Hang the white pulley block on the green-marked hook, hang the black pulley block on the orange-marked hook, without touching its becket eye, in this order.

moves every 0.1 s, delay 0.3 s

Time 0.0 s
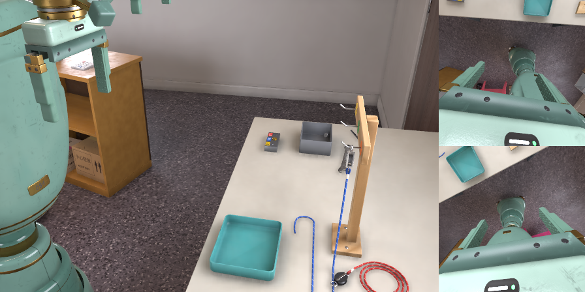C529 R444561393500600500460500409110e393517343 L461541479500600500460500408110e448513545

hold
R500501500 L500501500
R500504500e501504499 L500504500e501504500
R500507500e501508499 L500507500e502509500
R500511500e502511498 L500511500e503513499
R500514500e502514498 L500514500e504516499
R500518500e503518497 L500517500e505520499
R500521500e505522496 L500521500e507524499
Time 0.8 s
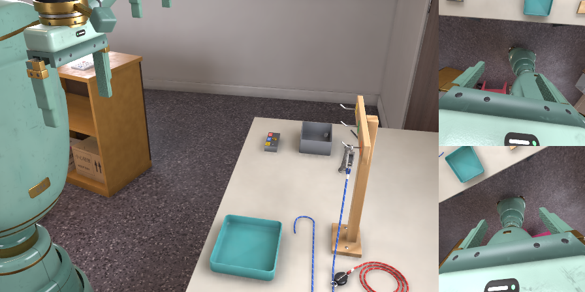C529 R444564393500600500460500409110e394520343 L461544479500600500460500408110e449517545

R500524499e505523495 L500524499e508525500
R500524499e505523495 L500524500e507524500
R500522500e506522496 L500523500500500501500e507524500
R499520501500500501500e505521497 L500520500e506522499
R500521500e506522496 L500521500e506523499
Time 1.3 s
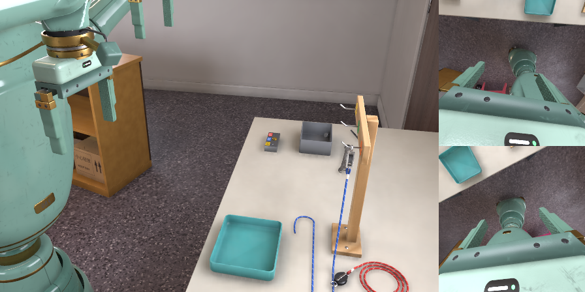C529 R444576393500600500460500409110e396531340 L462556479500600500460500408110e453529545

R500522500e506523495 L499521500e507524499
R500521500e505522495 L500521500e507524499
R499521500e505522495 L500521500e507524499
R500520500e506522495 L500520500e507523498
R500521500e506523495 L500521500e507523498
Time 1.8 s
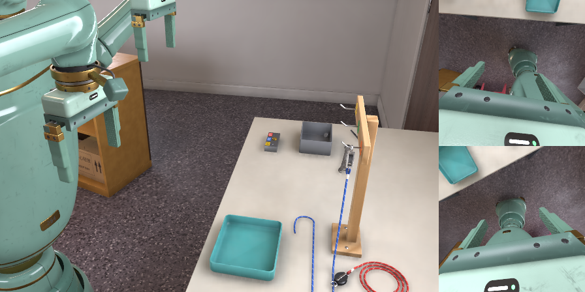C529 R444588393499600500460500409110e399543338 L462568479500600500460500408110e456542545

R500522500e507523495 L499522500e508524499
R500519500e506521495 L499519500e507522498
R499519500e506521495 L500519500e507522498
R499520500e507523495 L500520500e508523498
R500520500e507522495 L500520500e508523498
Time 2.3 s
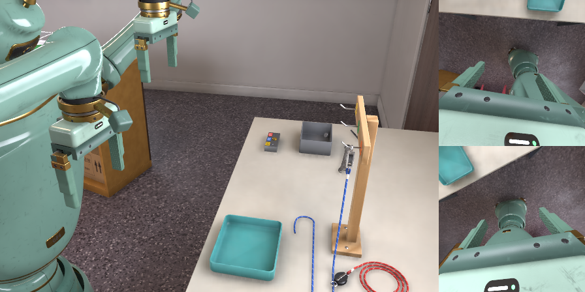C529 R445599393500600500460500409110e403555336 L462579479500600500460500408110e460555545

R500519500e507521495 L500519500e507522498
R499521500e508523495 L499521500e508523498
R499521500e508523495 L499521500e508523498
R500521500e508523495 L500521500e509523498
R499518500e508521496 L499518501e508521497
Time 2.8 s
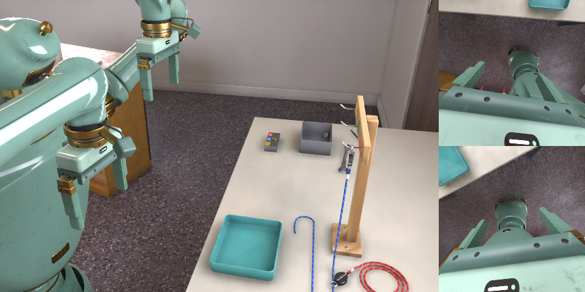C529 R445611393500600500460500409110e407567333 L462590478500600500460499408110e464567544

R499517500e507520496 L499517501e508520497
R499517500e507520496 L499518500e508520497
R500518501e508520496 L500518500e508520497
R499518501e508520496 L500517500e508520497
R499518500e508520496 L499518500e508521497
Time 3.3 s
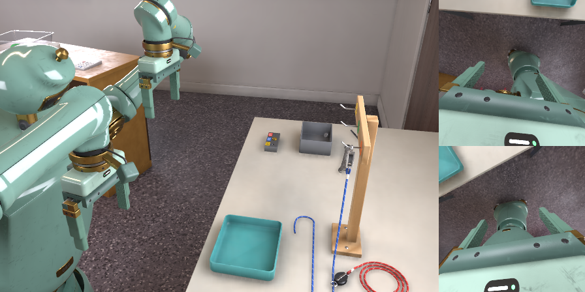C529 R445621393500600500460500409110e411579331 L462601479500600500460500408110e469579543

R499520500e509523495 L499521500e509523497
R499521500e510523495 L499521500e510523497
R500517500e509520496 L499517501e509520497
R499515500e508518497 L499516501e508518497
R499516501e508518497 L499516500e508518497
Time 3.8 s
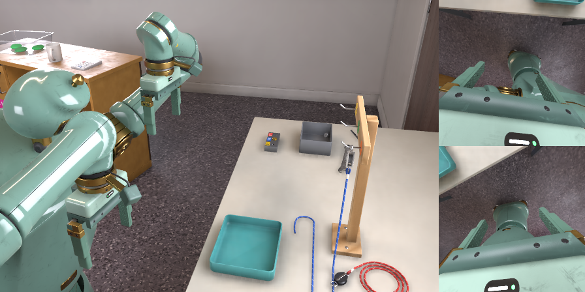C529 R444632393499600500460500409110e416590328 L462612478500600500460499408110e473591542

R499517500e508519497 L499517500e508519496
R499518500e510521496 L499518501e510521495
R499517500e510520497 L499517501e510520495
R499516501e509518497 L498516500e509518495
R498514501e509518498 L498514500e509518494
